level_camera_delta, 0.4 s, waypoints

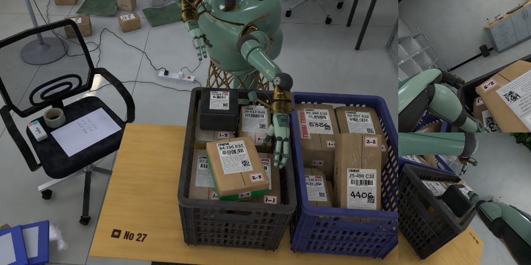R 4 815 1153, 13 96 -24, 14 -26 -96, 23, tips 47 87 62, 22 118 85, 3 129 86. L 201 829 695, -24 93 -29, -22 23 95, 81, tips 13 10 103, 18 -89 104, 3 -90 105. Camera 1160, 0 73 68, 100 0 0

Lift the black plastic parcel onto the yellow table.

R500500500500500500499t500500500i501502497m500500500 L500534498499499500500t500500500
